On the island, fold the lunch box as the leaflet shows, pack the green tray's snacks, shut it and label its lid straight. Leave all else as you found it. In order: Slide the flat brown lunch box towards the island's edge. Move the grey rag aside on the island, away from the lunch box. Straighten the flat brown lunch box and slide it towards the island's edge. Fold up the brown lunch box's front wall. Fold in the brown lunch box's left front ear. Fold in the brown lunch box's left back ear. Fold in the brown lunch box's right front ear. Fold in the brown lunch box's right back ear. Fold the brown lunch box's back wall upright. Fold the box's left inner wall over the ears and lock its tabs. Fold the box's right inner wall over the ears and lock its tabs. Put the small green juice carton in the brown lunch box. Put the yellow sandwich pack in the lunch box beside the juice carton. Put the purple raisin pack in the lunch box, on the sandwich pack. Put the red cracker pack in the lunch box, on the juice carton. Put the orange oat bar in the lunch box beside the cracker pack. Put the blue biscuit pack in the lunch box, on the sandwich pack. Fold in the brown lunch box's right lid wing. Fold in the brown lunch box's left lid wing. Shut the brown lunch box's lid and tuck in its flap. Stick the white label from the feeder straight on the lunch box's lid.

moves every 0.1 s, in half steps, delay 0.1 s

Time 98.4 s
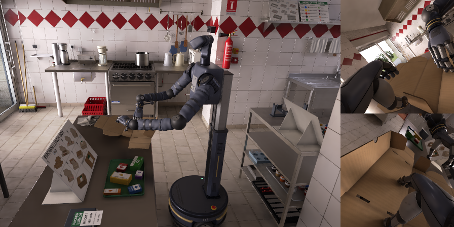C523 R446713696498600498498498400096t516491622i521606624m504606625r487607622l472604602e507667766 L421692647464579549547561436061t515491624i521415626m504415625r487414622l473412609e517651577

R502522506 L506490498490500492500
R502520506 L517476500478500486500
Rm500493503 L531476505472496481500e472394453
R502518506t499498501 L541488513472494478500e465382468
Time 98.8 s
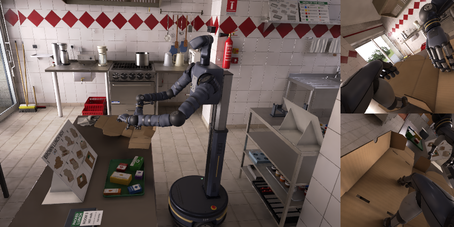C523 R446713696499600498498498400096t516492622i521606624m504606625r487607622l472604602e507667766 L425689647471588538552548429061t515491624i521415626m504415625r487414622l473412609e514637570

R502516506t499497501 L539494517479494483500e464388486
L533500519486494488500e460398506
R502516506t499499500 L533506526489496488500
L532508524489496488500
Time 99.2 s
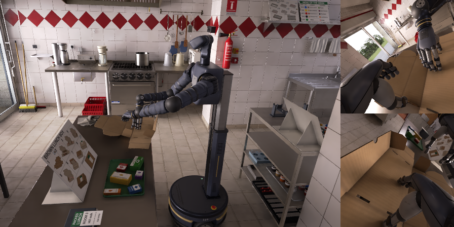C523 R446713696499600499498499400096t515488623i521606624m504607626r487607622l472604602e507667767 L434688652478594526559534427061t515491624i521415626m504415625r487414622l473412609e505613571

R502516506 L529508521489494488500
Rm500493501 L530512518486494488500e454394584
L531516520484494487500e466424577
L532520521485494489500e476454563
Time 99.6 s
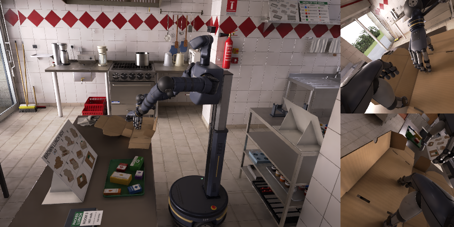C523 R446713696499600499498499400096t515488623i521606624m504607625r487607622l472604602e507667767 L441690656486598517565522427061t515491624i521415626m504415625r487414622l473412609e495591586

R501514504 L534522520486494488500e483474549
L540532519485496486500e487492534
Rm501492502 L544540518482496485500e486506532
L548548516484496487500e484516533
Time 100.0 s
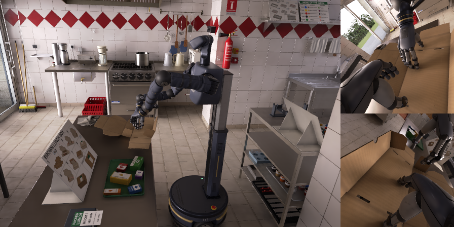C523 R446713696499600499498499400096t515488623i521606624m504607625r487607622l472604602e507667766 L450696659494600505569508428061t515491624i521415626m504415625r487414622l473412609e492588595

L543560509489498488500e487534519
L533566501e491548504
L518558497498498497500e495550496
L506544498e499548491
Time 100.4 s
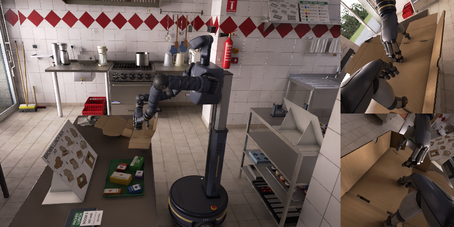C523 R446713696499600499498499400096t515488623i521606624m504607625r487607622l472604602e507667766 L458709660500600500570500428061t515491624i521415626m504415625r487414622l473412609e490597597

L500536500500500500500e503544483
Rm500492502 L498530501
L500518500
Rm501491502 Lm500498500
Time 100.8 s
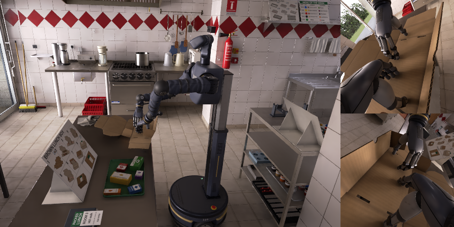C523 R446713696499600500498499400096t515488623i521606624m503607625r487607622l472604602e507666766 L458713660499600500570501428060t515491624i521416625m504416625r487414622l473412609e490603595

Lt501501501i500498500m500498500
hold
R502514506508498497500 L504518499499498498500i500497500
R503514505508492497500 L516518501499492498500m499498501
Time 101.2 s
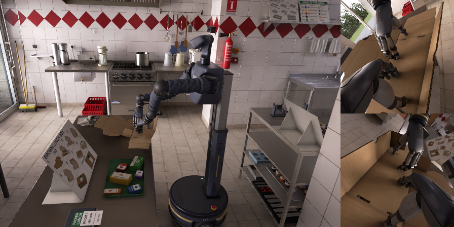C523 R446713696499600500498500400096t515488623i521606624m503607625r487607622l472604602e507666766 L458713661499600500570500429061t514491624i521416625m504415625r487414622l473412609e490603595

R508516504508486497500 L527518503502486499500e506526484
R511516502508482497500m503491502e487496499 L535518505502484499500m500500501e512540472
R514516502508484497500 L537518504500486497500t507504501e512542472
R511516505508490497500m505493502 L527518503t509504501i500501500m501503501
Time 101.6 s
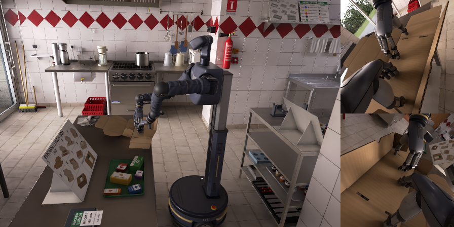C523 R447713696498600500508500400096t515488623i521606624m502604625r487607622l472604602e505666767 L462713661499600499577501436062t510489624i521414625m503410625r487414622l473412609e491606592

R508516504 Lt510505501m501505500
Rm504495501 Lm501506500
Lt507501500i500501500m501501500
Rm504496501 Lt505495500i500504500m500501500
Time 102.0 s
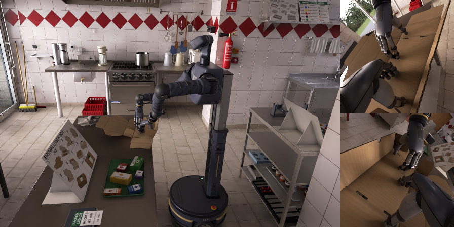C523 R447713696498600500509500400096t515488623i521606624m504604625r487607622l472604602e505666766 L462713662499600499578500437062t511491624i521414625m504412625r487414622l473412609e491607591

Lt504492500i500505500
Lt504493500i500505500
Rm503497502 L507518500t505496500i500503500
Rm503497502 Lt505498500i500501500
Rm503498502 Lt505499500
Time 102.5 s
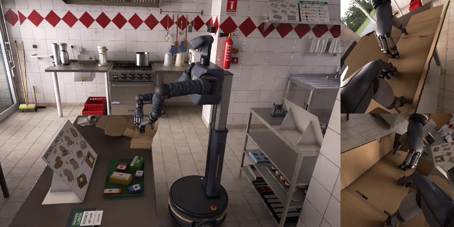C523 R447713696498600500509500400096t515488623i521606624m504604625r487607622l472604602e505666766 L463713661499600500578501437061t510489624i521416625m503411625r487414622l473412609e492607591

Lt505499501
Rm503498502 Lt505500501
Li501500500
Rm503499501
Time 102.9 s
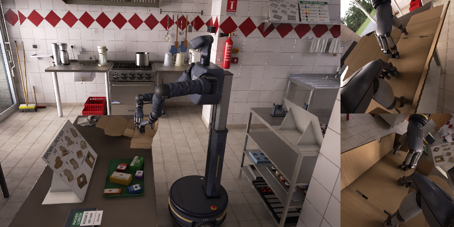C523 R447713696498600500509500400096t515488623i521606624m504605626r487607622l472604602e505666767 L463713661499600500578501437061t510489624i521416625m503411625r487414622l473412609e492607591

R506516501508496497500 L507518500500498497500t505501500
R504516499508490497500m503499501 L514518502500494497500t505501501
R503516498505486497500m503500501 L519518503500488497500e506532491
R503516498505482497500 L525518507502486496500e510542486
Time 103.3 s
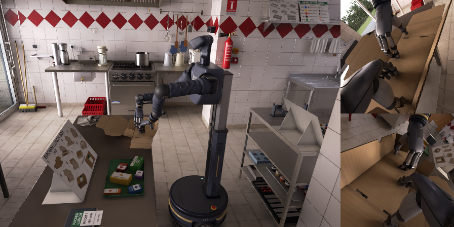C523 R447713696498600499513500401096t515488623i521606624m504604626r487607622l472604602e504665766 L464713662499600499581501441061t509489624i521415625m503411625r487414622l473412609e492608590

R504516499508482497500 L526518506502486496500e510540486
R506516498m503502501 L521518502500490497500
hold
Rm503503500
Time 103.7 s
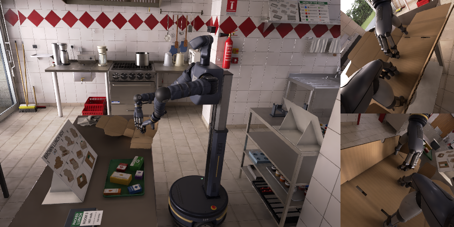C523 R446713696499600499519500402096t515488623i521606624m504604626r487607622l472604602e502664764 L466713662499600499584500446060t508487624i521415625m503410625r487414622l473412609e493612589

Rm503504500
L510518500
Rm503504500
Rm503505500
hold
hold
Rm502505500
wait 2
Rm501504501
hold
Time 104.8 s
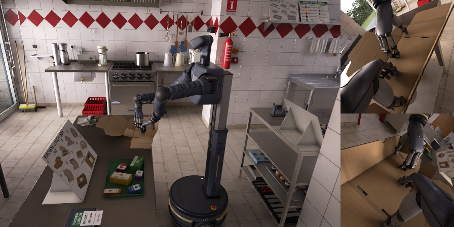C523 R447713696499600500520500402096t515488623i521606624m505606625r487607622l472604602e502664764 L466713662499600499584500446060t509488624i521415625m503410625r487414622l473412609e493612589

hold
R503516498506490498500 L515518504503494498500
R502516496506484498500 L522518507503488498500e508538494
R503516493507484500500 L523518508502486496500e510542490
R504516495509484499500 L522518507500486497500e510542493
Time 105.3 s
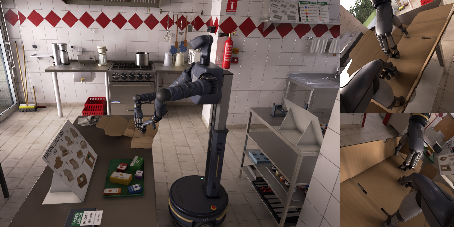C523 R446713695498600499527500404096t515488623i521606624m505606626r487607622l472604602e501664763 L468713663499600499588501452059t507488624i521416625m503411625r487414622l473412609e494615588

R505516497 L518518505502490499500
L512518504
R503516500506498498500m500505500 L510518503502498496500
hold
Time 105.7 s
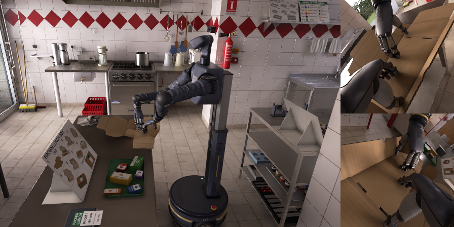C523 R446713695499600499531500405096t515488623i521606624m505606626r487607622l472604602e500663762 L469713664499600499590501456059t506488624i521416625m503411625r487414622l473412609e495618587

hold
R500514497507494500500 L513518505502494496500
R499514496507488500500 L516518509502488496500e507534500
R497512495507486500500 L520518511502486496500e510542498
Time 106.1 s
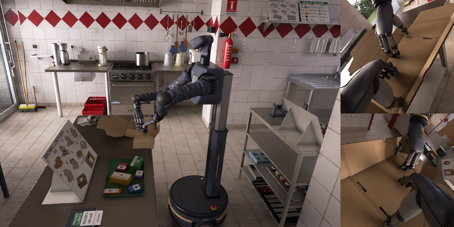C523 R446713695499600500535500406096t515488623i521606624m505606625r487607622l472604602e499663761 L470713664499600499591501459059t505488623i521417625m503412625r487414622l473412609e495620587

R495512493507488500500 L519518509500488497500e508538501
L515518507500492497500e505528504
Rm498504500
Rm497504500
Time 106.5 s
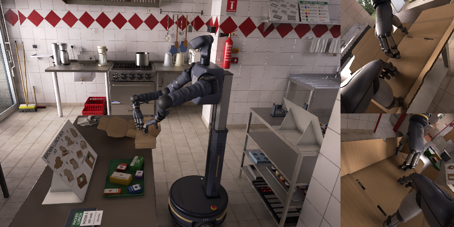C523 R446713694499600500540501408096t515488623i521606624m506607625r487607622l472604602e497662759 L471713665498600499593501464058t504487623i521417625m503411625r487414622l473412609e496624586

hold
Rm496503500 L508516504
L503508505
Rm496502500 L498500504502500496500
L487494499503510498500
Rm497501500 L479492490502520499500i499499500
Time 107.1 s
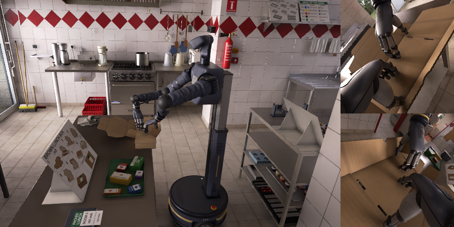C523 R446713694499600500540501408096t515488623i521606624m505609625r487607622l472604602e497662759 L471712665500600499593500463057t510487624i522416625m503413625r487414622l473412609e496622586

Rm497499501 L473496482500528500500t503504500m500502500
L473500482502534499500
Rm497499501 L473504482502532499500
Rm497499501 L476510487500526500500e503488490
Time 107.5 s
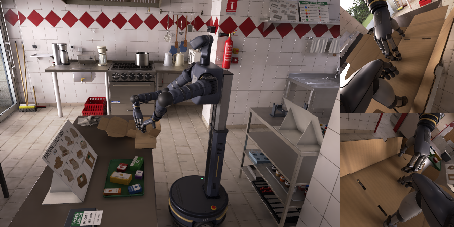C523 R446713694499600501540501408096t515488623i521606624m504608625r487607622l472604602e497662759 L466712662500600500582500443061t515491625i521415625m504415625r487414622l473412609e496615583

Rm497498501 L487518492500516500500e503510498
L495524496
L499524496t499499500
Rm498498501 Li501499501m501498501
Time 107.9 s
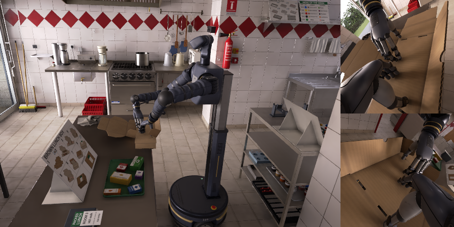C523 R446713694499600501540501408096t515488623i521606624m503608625r487607622l472604602e497662759 L463713661500600500576500435062t516493624i520416625m504416625r487414622l473412609e497616583

Rm499498501 Li501499501m501498501
Lt498498500m501497501
R496508501m499497501 L500524497i501498500
R498490504503504500500 Lm500497501
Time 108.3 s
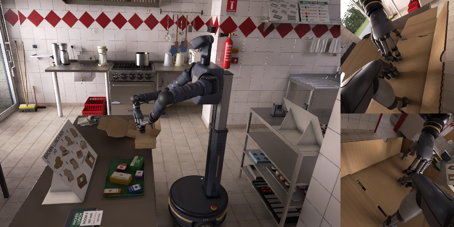C523 R446713694499600501540501408096t515488623i521606624m503607625r487607622l472604602e497662759 L463713661499600501576501435062t516493624i521416626m504416625r487414622l473412609e497616583

R501470509501506502500i500499500m499496501r500499500 Lt497498500
R512466524493516505500m501499500 Li500497500m500496501
R525478539485526506500t500501501l500499500 Lt497497500
R533488548483532507500 Lt496496500m500495501
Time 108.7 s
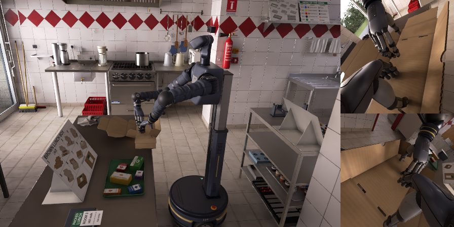C523 R448707697496600498532499405096t515488623i521605624m503604626r487606622l472604602e504663769 L463713661499600501576501436062t516493624i521416625m504416625r487414622l473412609e497616583

R530492547481532508500t500502501i500498501m501499500r500498500l500499501 Li500496500
R529494548481530508500 Lm500495501
R529494548481530508500t500503501i500497501m501498500r500497500l499501500
R532492549482532510500t500504501i500496501m500499500 Lt496496501m500495502
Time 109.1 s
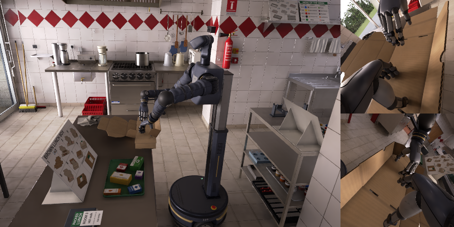C523 R456705707488598486509487401096t515490624i521603625m504604626r487604622l472602604e522664784 L463713661499600501577501436062t516493624i521416625m504416625r487414622l473412609e497616583

R533494548484532509500i500498500m500498499l500499501 Li501496501
R534498545483532507500t500504501i500498501m500499500r500499500 Lm500494502
R533502540483532507500t500509502i500496501m500498500r500498500l500499501 L499524496
R533506533483532504500t500501500i500499500 Lt496495500m500493501
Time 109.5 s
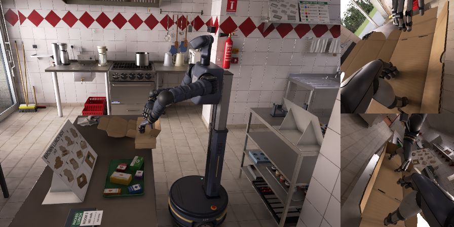C523 R463703717477595477487474404091t515495625i521600626m504602625r487602622l472601604e542661796 L463713661499600500577501436063t516493625i521413626m504416625r487414622l473412609e497616583

R533508526483530504500t500505501i500497500m500497500r500498500l500498501 Li501500500
R530508518481530504500t500497499i500502499m500499500 Lm500493501
R526508513481532504500t500507501i500497501m500497500r500498500 Li500501499
R525510507482532503500t500497499i500501500m500499500 Lt495495499i500502499
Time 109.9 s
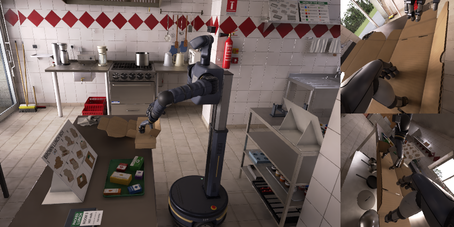C523 R471703722468590471467460414085t515499626i521598626m504599625r487599622l472598606e560659798 L463713661500600500577500436063t516492625i521412626m504416625r487414622l473412609e497616583

R521510502481530501500t500505500i500496500m500497500r500498500l500501500 Lm501492501
R518510497480530502500t500495499i500503499m500499500
R516510491478530503500t500505500i500499500m500497500l500499500 Li500502500
R510510486478530503500t500496499i500501499m500499500l500499500
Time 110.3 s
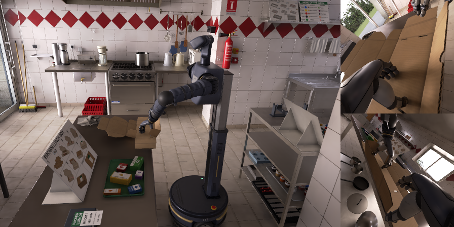C523 R476705722458584466450448431082t515500625i521597626m504597625r488597622l472598606e575662791 L463713661500600500577500436063t515492624i521413625m504415625r487414622l473412609e497616583

R505508482480530502500t500501500i500498500m500499500r500499500
R496506476482526503500t500496499i500500499 Lm501492502
R483502475483522504500
R465494485490508500500 Li500502501
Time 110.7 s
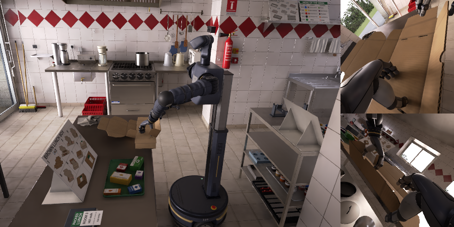C523 R476705718449578464439437451082t515499625i521595625m504596625r488597622l472597606e584667780 L463713661499600500577501436062t515492624i521414625m504415625r487414622l473412609e497616583

R453482496498494497500 Lt495495500
R447476493504480495500 Li499502501
R450478484505472494500i500498500r500497500l500498502
R456482472507468493500t500506501i500496501m500499500r500493500l500494503
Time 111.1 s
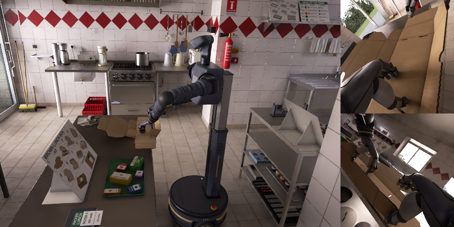C523 R468701715453579459441438448084t516496624i521596625m504596625r488596622l472597606e570670784 L463713661499600501577501436062t514492624i521416626m504414625r487414622l473412609e497616582

R463484465507468493500t499513501i500493501m500497500
R472488461507470493500t500524501i500489501m500494500e425508504 Li500500499
R480492458507472493500t500525500i500489500m500494500 Lt496494500m500494501
R490496454507472495500t501525498i500489500m500494500 Li500499499
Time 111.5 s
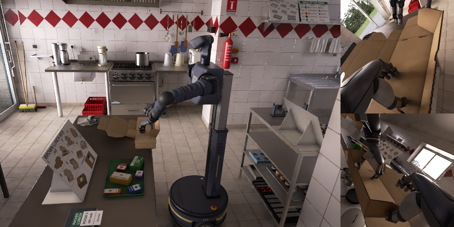C523 R462698707467583454452444433062t515511626i521586626m504591625r488590622l472591609e554671785 L463713661499600501577501436062t514492624i521416625m504413625r487414622l473412609e497616582

R496502452507470495500t501512499i500495500m500497500 Lt497494500
R504506451507470495500t500484499i500505499m500497500r500497500l500497501 Li500499500m500495501
R510510452509472496500t499481499i500503499m500494500r500492500l500495501
R518514453509470496500t499479499i500504500m500497500r500496500l500499500 Lm500496502
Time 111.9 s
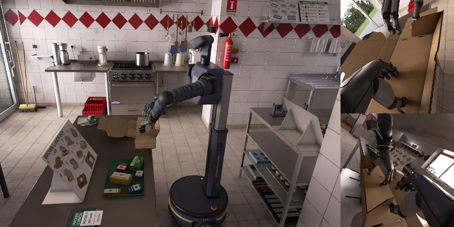C523 R463698698478586453464449422046t515523625i521580626m504587625r488589622l472590609e545672784 L463713661499600500576501436063t514492624i521415625m504413625r487414622l473412609e497616583

R525518458511468495500t500488499i500501500r500498500l500498500
R528520466514468495500t501493499
R527520472517468496500t502498500 Lt498494501m500496502
R527520476518468497500t502501500
